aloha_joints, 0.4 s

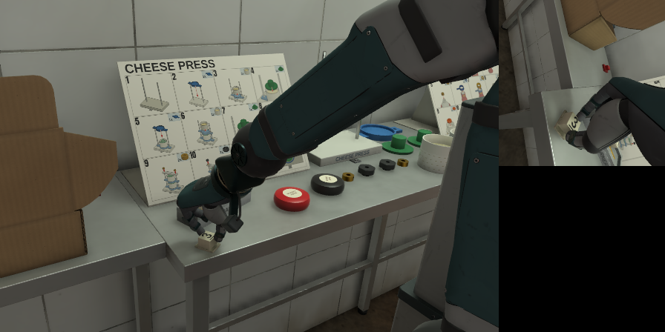R joints 87 -5 136 7 -32, 76 -430 28, -31 -17 -94, 47 -88 0, 10, tips 15 28 124, 15 62 125, 7 44 72. Torso joints 458. Base. Camera 400 103 430, -55 -73 -40, -81 59 5
[1.521, -0.079, 2.367, 0.126, -0.557, 0.11, 0.015, 0.028, 0.124, 0.015, 0.062, 0.125, 0.007, 0.044, 0.072, 0.458, 0.000, 0.000, 0.000]

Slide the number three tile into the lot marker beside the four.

[1.572, -0.098, 2.216, 0.319, -0.563, 0.00, 0.016, 0.040, 0.121, 0.017, 0.051, 0.122, 0.007, 0.044, 0.068, 0.458, 0.000, 0.000, 0.000]
